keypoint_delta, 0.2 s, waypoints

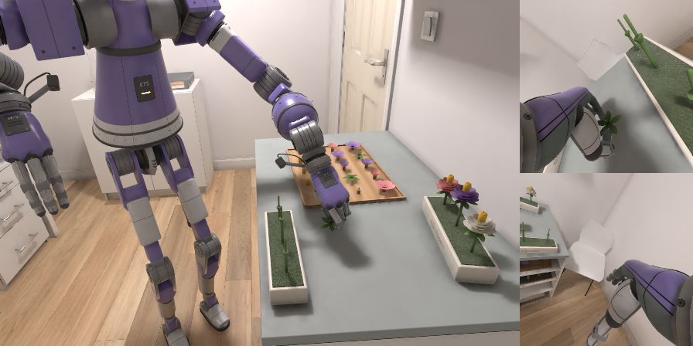R -377 269 485, 0 100 0, 61 0 -79, 96, tips 15 -12 123, 21 106 124, 4 106 125, -13 107 122. L 151 496 647, 21 98 3, -26 2 96, 11, tips 17 -29 106, 17 -65 107, 7 -44 68, -10 -41 60. Base. Camera 542, -3 47 88, 100 6 0

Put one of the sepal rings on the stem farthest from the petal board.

R500500500 L493505505537488503532489511t500499500i500501500m500500500r500500500 B500500500
